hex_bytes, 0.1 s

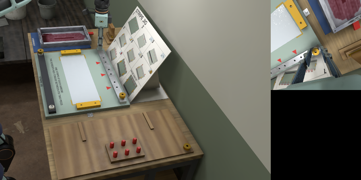R -82 880 1428, 1 100 -3, -7 3 100, 39. Base. Camera 943, 7 63 77, 99 -12 0

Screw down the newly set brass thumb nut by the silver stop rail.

8008008007FD7EB560B7F800800800
